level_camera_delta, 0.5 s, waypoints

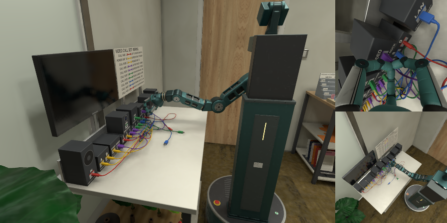R -149 442 1187, -67 73 12, 70 68 -23, 0, tips 0 -5 135, 9 5 138, -9 5 138. Base. Camera 535, 0 35 94, 100 1 0

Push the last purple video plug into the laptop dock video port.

R499500501500500500523t500485502i508505499m490505499 B500500500
